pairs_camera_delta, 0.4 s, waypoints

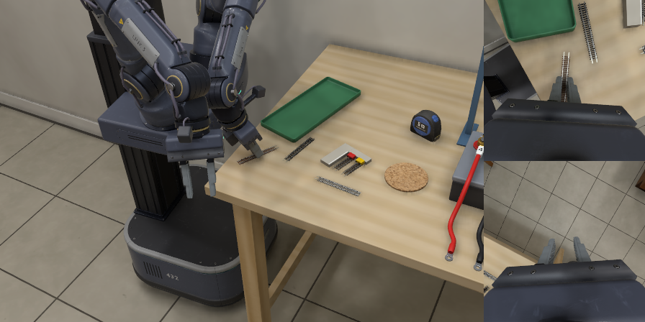R -83 60 1162, 9 95 31, -100 9 2, 36. L 36 -26 1446, 41 57 71, 47 54 -70, 10. Camera 1714, -8 -76 -65

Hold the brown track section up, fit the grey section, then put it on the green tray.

R: position x=+0 y=+0 z=+0 | L: position x=+3 y=-18 z=-12 rotation rx=+0.1 ry=-0.4 rz=-0.3 grip=-10
